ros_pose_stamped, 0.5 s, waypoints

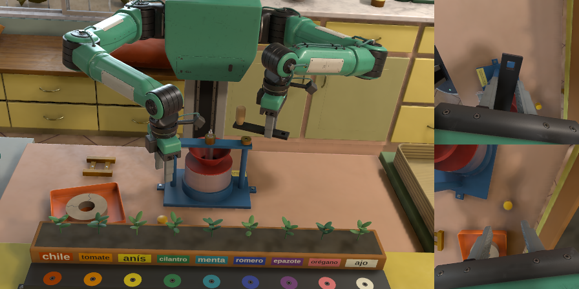R 727 -130 964, -1 0 -100, 90 44 -1, 50. L 624 155 1039, 0 1 -100, 93 -37 0, 30. Base. Camera 1823 -74 1791, -83 6 -56, 3 100 6
right_pose: {position: {x: 0.7271, y: -0.1296, z: 0.9639}, orientation: {x: -0.530, y: -0.848, z: 0.001, w: 0.004}}
right_gripper: {position: 0.0499}
left_pose: {position: {x: 0.6238, y: 0.1545, z: 1.0391}, orientation: {x: -0.826, y: -0.563, z: -0.004, w: 0.004}}
left_gripper: {position: 0.0305}
base: {forward: 0.0000, left: 0.0000, turn_left: 0.000}

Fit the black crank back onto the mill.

right_pose: {position: {x: 0.7313, y: -0.1332, z: 0.8317}, orientation: {x: -0.438, y: -0.899, z: 0.000, w: 0.000}}
left_pose: {position: {x: 0.5796, y: -0.0062, z: 1.0394}, orientation: {x: -0.733, y: -0.681, z: 0.000, w: 0.005}}
left_gripper: {position: 0.0206}
